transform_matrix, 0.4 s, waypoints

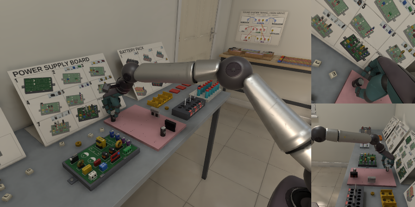R 798 86 833, 1 0 -100, 100 6 1, 18, tips 15 24 124, 15 70 125, 6 43 74, -10 40 66, -21 39 60. Base. Camera 182 515 1251, 58 -68 -45, -76 -65 2
matrix: -0.062 0.998 0.005 0.798 0.998 0.062 0.003 0.086 0.002 0.005 -1.000 0.833; gripper: 0.018; thumb: 0.015 0.024 0.124; index: 0.015 0.070 0.125; middle: 0.006 0.043 0.074; ring: -0.010 0.040 0.066; little: -0.021 0.039 0.060
base: 0.000 0.000 0.000

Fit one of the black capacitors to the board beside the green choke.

matrix: -0.061 0.998 0.005 0.798 0.998 0.061 0.003 0.086 0.003 0.005 -1.000 0.829; gripper: 0.011; thumb: 0.015 0.029 0.124; index: 0.015 0.065 0.125; ring: -0.010 0.040 0.065; little: -0.022 0.039 0.060
